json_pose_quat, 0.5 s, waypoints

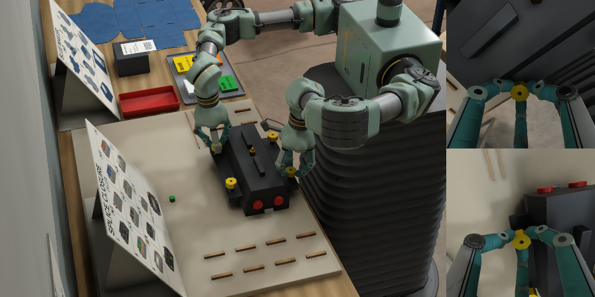R 504 1 99, -11 0 -99, -77 63 8, 22, tips 0 -18 145, 19 7 146, -14 12 145. L 339 163 99, 11 0 -99, -12 -99 -1, 22, tips 0 18 145, 17 -10 146, -16 -9 145. Base. Camera 844 1470 1291, -19 -76 -62, -97 26 -2
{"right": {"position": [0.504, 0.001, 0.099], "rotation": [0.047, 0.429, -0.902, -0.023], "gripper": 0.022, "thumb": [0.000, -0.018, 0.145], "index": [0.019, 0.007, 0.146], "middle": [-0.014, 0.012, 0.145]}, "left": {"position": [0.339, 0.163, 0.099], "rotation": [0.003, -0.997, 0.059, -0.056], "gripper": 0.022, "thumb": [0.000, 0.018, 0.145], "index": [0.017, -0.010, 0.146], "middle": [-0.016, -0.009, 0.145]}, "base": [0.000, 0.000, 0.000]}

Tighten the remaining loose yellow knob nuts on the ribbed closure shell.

{"right": {"position": [0.502, 0.001, 0.099], "rotation": [0.055, -0.080, -0.995, 0.004], "gripper": 0.005, "thumb": [0.001, 0.004, 0.133], "index": [-0.017, 0.003, 0.125], "middle": [0.005, -0.016, 0.126]}, "left": {"position": [0.340, 0.163, 0.099], "rotation": [0.038, -0.767, 0.639, -0.046], "gripper": 0.007, "thumb": [0.000, -0.003, 0.133], "index": [-0.013, 0.009, 0.122], "middle": [0.014, 0.004, 0.125]}}
